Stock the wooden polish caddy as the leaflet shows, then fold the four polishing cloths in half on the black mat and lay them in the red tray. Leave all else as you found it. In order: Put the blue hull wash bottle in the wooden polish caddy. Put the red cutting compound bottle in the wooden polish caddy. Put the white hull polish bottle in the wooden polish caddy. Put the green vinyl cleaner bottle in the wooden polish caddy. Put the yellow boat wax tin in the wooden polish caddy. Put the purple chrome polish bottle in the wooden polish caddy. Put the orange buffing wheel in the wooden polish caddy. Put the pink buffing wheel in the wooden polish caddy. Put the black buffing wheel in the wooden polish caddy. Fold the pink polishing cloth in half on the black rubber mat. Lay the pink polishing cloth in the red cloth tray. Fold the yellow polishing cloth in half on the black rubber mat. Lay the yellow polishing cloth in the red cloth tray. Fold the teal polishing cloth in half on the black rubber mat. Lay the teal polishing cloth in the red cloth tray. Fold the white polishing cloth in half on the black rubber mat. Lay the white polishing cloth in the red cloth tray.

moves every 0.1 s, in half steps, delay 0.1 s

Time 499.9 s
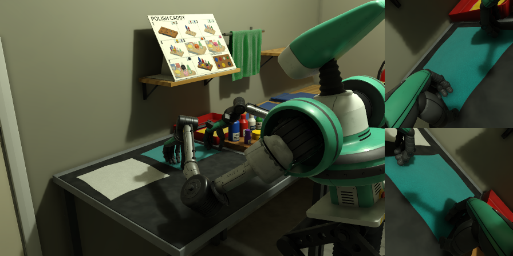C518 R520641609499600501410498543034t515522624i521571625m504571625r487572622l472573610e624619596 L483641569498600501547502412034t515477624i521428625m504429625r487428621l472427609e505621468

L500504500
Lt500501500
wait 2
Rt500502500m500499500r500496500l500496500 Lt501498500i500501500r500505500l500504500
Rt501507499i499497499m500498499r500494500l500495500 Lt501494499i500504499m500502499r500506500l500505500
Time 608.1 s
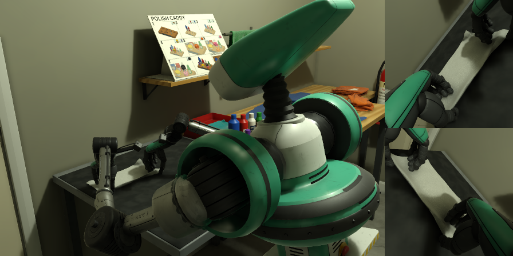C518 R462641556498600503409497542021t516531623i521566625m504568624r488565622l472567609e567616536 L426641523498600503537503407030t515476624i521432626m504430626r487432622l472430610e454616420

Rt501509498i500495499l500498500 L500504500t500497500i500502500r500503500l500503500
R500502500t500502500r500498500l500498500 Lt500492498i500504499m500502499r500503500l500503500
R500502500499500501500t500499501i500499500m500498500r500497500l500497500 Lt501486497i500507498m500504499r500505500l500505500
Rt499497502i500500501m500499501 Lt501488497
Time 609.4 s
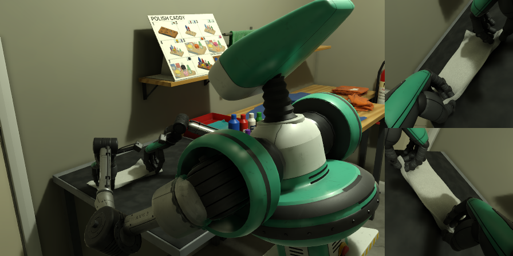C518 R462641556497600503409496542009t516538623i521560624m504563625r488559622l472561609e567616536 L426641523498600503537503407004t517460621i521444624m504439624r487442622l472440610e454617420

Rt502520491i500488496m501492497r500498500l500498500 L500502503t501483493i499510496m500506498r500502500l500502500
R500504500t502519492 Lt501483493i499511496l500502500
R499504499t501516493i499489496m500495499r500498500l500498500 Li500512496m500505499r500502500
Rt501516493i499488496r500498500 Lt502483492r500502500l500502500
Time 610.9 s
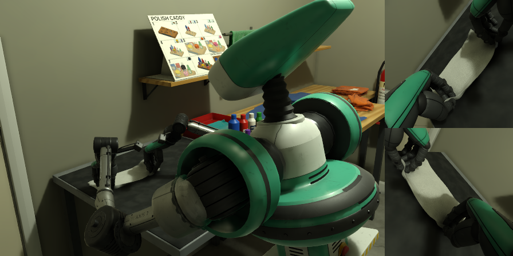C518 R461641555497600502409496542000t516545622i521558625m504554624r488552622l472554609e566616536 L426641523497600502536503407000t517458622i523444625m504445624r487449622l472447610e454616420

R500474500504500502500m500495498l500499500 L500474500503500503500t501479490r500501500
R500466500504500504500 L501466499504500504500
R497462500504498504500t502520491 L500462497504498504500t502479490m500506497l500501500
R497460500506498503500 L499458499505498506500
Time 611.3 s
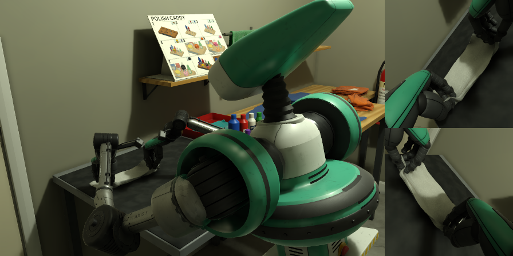C518 R461635556495600505409493542000t516545622i520558625m504554624r488551622l473553609e566615537 L426635523495600505536507407000t516457622i524445626m504445624r487450622l472448610e453615420

R496454498505498506500 L499454499505498506500
R494450500507498507500t502520490i500483494m500494498r500499500l500499500 L499452496505498506500
R494450500507498507500 L497450497507498507500
R494450500507496507500i499482493 L497450497508498506500
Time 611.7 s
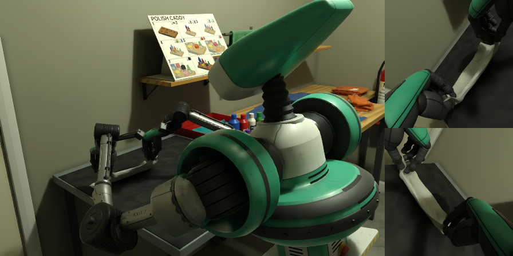C518 R460627556491599509409489540000t516545622i521558626m504554624r488551622l472553609e565613537 L426627523491599508537511408000t516456622i524445626m504445624r487450622l472448610e452613420

R493450501507496507500t502521490m501494497r500499500l500499500e495480510 L496450496508498506500
R493450501507498507500 L496450496507498507500
R493450501507498507500 L497450497507498507500
R493450501507498507500 L497450497507498507500
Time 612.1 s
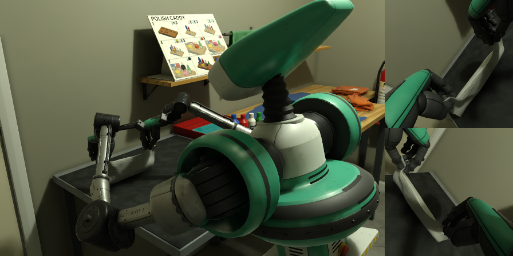C518 R458615556485598514409481537000t516545622i522557626m504553624r488550622l472552609e564608539 L425615523485598514538519409000t516456622i524445626m504445624r487450622l472448610e450611419

R494450500507498507500 L499452496507498507500
R494452500507498507500 L500452497505498506500
R497456500505498506500 L499456499505498506500
R497462500504498504500 L499460499505498506500
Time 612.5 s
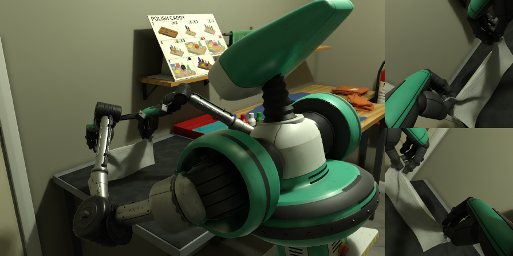C518 R456605557480596518410475535000t516546622i522557626m504553624r488550622l472551609e562606540 L424605522480596518538525411000t516456622i524445626m504445624r487450622l472448610e449609420

R497472500503498503500 L499472499
R500482500503500503500 L499482499501500501500
R500492500 L500492500501500501500
hold
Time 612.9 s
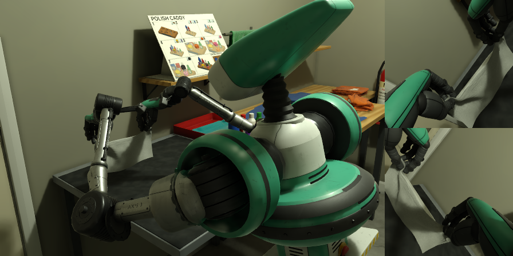C518 R456599557478595521410472533000t516545622i522557626m504553624r488550622l472551609e561604540 L423599522478595521538528412000t516456622i524445626m504445624r487450622l472448610e449606421

hold
hold
hold
B500499500
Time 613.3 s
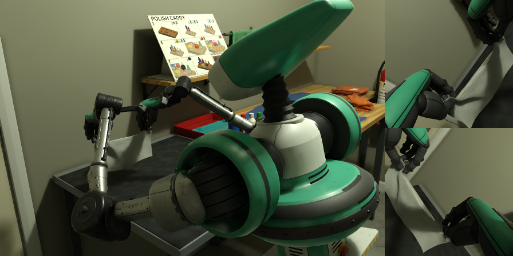C518 R456599557477595521410471533000t516545622i522557626m504553624r488550622l472551609e561604540 L423599522477595521538529412000t516456622i524445626m504445624r487450622l472448610e449606421

B500495500
B500489500
B500481500
B501475500
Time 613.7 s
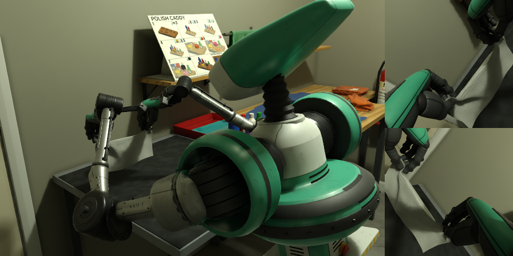C518 R457599558478595521410472533000t516545622i522557626m504553624r488550622l472551609e562604542 L424599523477595521538529412000t516456622i524445626m504445624r487450622l472448610e450606422

B501468500
B501463500
B500457500
B500452500
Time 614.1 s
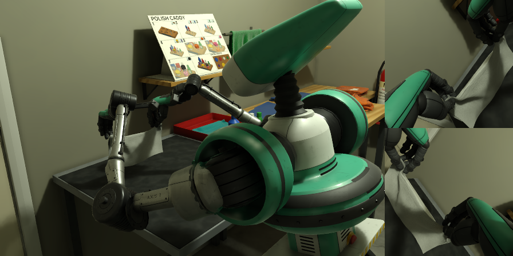C518 R467599570478595521410472533000t516545622i522557626m504553624r488550622l472551609e574604555 L435599535477595521538529412000t516456622i524445626m504445624r487450622l472448610e462606435

B501447500
B501443500
L501500501 B501439499
B501435500
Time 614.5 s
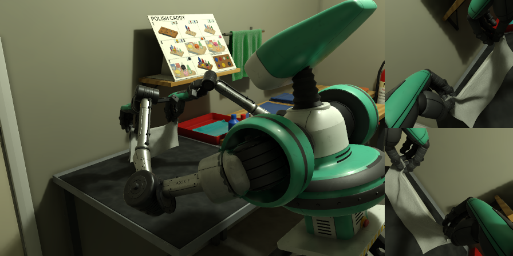C518 R481599584478595521410471533000t516545622i522557626m504553624r488550622l472551609e586604568 L449599550477595521538529412000t516456622i524445626m504445624r487450622l472448610e474606448

B501432500
B501431500
B501430499
B501429500
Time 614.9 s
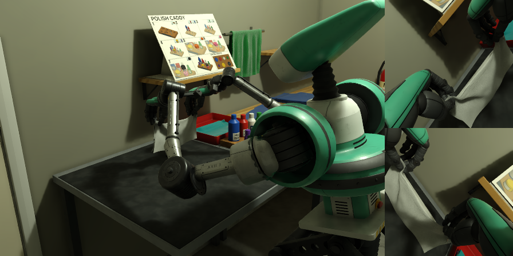C518 R503599609477595521410471533000t516545622i522557626m504553624r488550622l472551609e611604595 L471599574477595521538529412000t516456622i524445626m504445624r487450622l472448610e498606475

B501429500
B502430500
B502431500
B501433500
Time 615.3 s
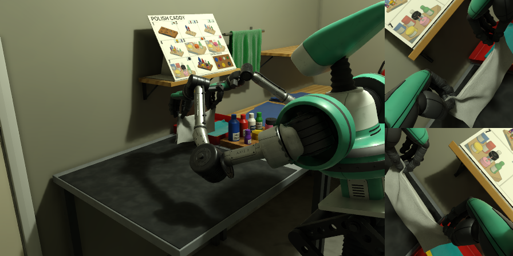C518 R524599631477595521410471533000t516545622i522557626m504553624r488550622l472551609e631604617 L491599597477595521538529412000t516456622i524445626m504445624r487450622l472448610e519606498

B501435500
B501438500
B501442500
B500447499
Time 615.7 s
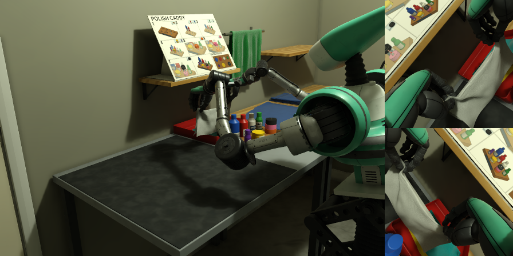C518 R542599652477595521410471533000t516545622i522557626m504553624r488550622l472551609e649604637 L510599617477595521538529412000t516456622i524445626m504445624r487450622l472448610e537606518

B501452499
B501457500
B501463500
R499498499501500499500 B500469500
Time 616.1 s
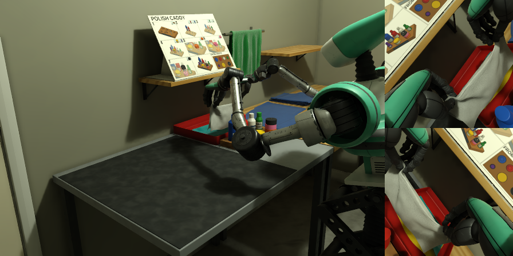C518 R556599667477595521410471533000t516545622i522557626m504553624r488550622l472551609e662604651 L524599632477595521538529412000t516456622i524445626m504445624r487450622l472448610e550606532

B500475500
R499498496 B500481500
B500488500
hold
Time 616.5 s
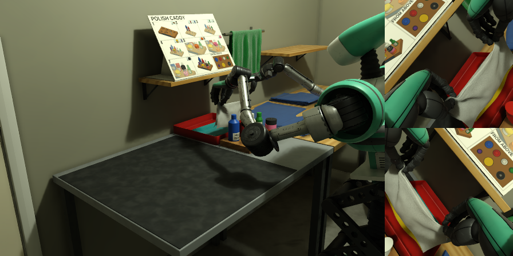C518 R563599674478595521410472533000t516545622i522557626m504553624r488550622l472551609e668603657 L531599640477595521538529412000t516456622i524445626m504445624r487450622l472448610e555606538

hold
hold
hold
hold
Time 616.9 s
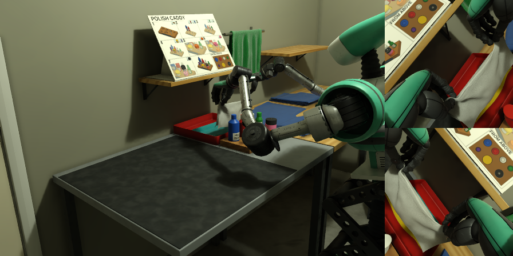C518 R563599674478595521410472533000t516545622i522557626m504553624r488550622l472551609e668603657 L530599640477595521538529412000t516456622i524445626m504445624r487450622l472448610e555606538

hold
hold
hold
hold
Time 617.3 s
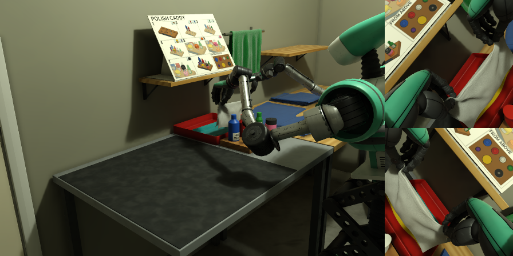C518 R563599674478595521410472533000t516545622i522557626m504553624r488550622l472551609e668603658 L531599640477595521538529412000t516456622i524445626m504445624r487450622l472448610e555607538

hold
hold
hold
hold
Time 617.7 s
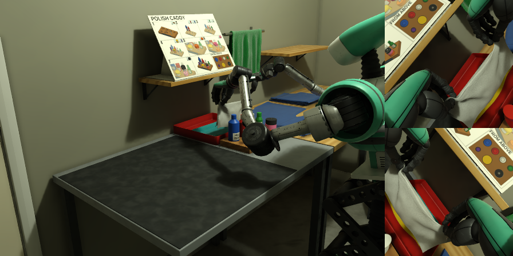C518 R563599674478595521410472533000t516545622i522557626m504553624r488550622l472551609e668603658 L531599640477595521538529412000t516456622i524445626m504445624r487450622l472448610e555607538

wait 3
R500500500 L500500500
R499500501 L499500501
R499502501501500501500 L499502501
R497502503 L497502503501498501500
R497502503501500501500 L496504501
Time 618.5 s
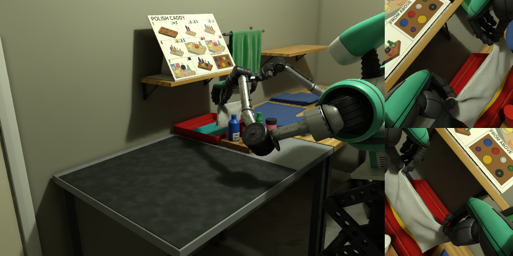C518 R562599675477595522410471533000t516545622i522557626m504553624r488550622l472551609e668604657 L530599640477595521538529412000t516456622i524445626m504445624r487450622l472448610e556607538

R494504503 L494504503
R494508503 L493506504
R493512507 L493510507
R493514510499500499500 L491516508
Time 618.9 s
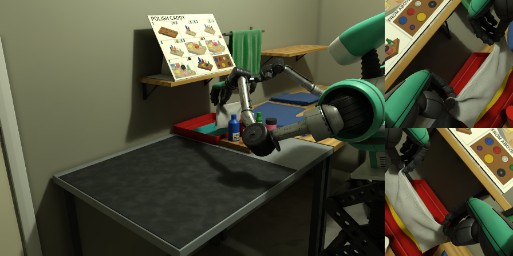C518 R561600675477595522410470533000t516545622i522557626m504553624r488550622l472551609e668604657 L529600641477595521538529412000t516456622i524445626m504445624r487450622l472448610e556607538

R490518510 L490520510500500497500
R488520511497500500500 L488520511499500496500
R485524514497500497500 L485522514
R484524515 L484524515499500499500
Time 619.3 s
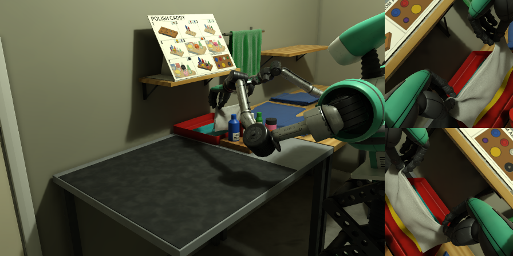C518 R559605678478595521410472534000t516545622i522557626m504553624r488550622l472551609e666605656 L526605643479595521539528412000t516456622i524445626m504445624r487450622l472448610e557608540

R480526516 L481528518
R480530519500500500500 L480528519
R478530521 L478528521
R477528522 L477528522500500500500
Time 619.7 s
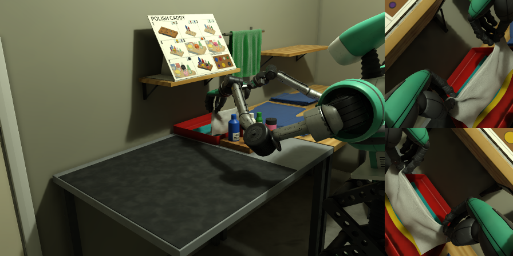C518 R555611682479596520410473534000t516546622i522557626m504553624r488550622l472551609e663605655 L522611647479596520539527412000t516456622i524445626m504445624r487450622l472448610e558608542

R477528522499500499500 L477530522499500499500
R478530521 L477530522
R478528521 L478528521
R478526521 L480526519
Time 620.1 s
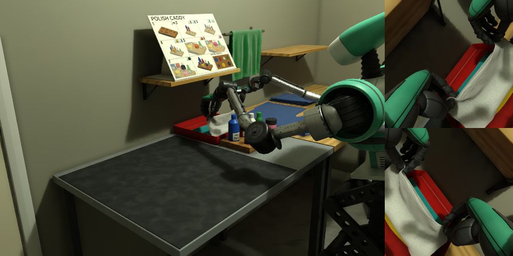C518 R550617686480596519409475534000t516546622i522557626m504553624r488550622l472551609e660605653 L518617652480596519539526412000t516456622i524445626m504445624r487450622l472448610e559607545

R480524519 L478524518
R480524516 L481522518
R483522516 L483522516
R484520515 L484522515
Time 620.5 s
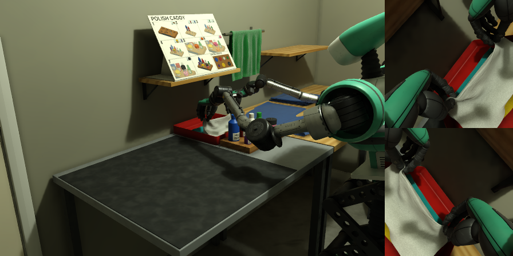C518 R545623691480596519409475534000t516546622i522557626m504553624r488550622l472551609e655603650 L513623656480596519539526412000t516456622i524445626m504445624r487450622l472448610e561605550

R484520515 L484520515
R483520514 L483518516
R484520515 L483520516
R484520515 L484520515
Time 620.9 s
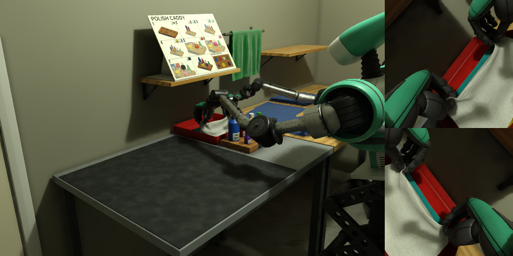C518 R542628694480596519409474534000t516546622i522557626m504553624r488550622l472551609e651602648 L509628660480596519539526412000t516456622i524445626m504445624r487450622l472448610e563603554

R484518515 L485518514
R487514512 L487514512
R491510508 L491510508
R496506504 L494504505
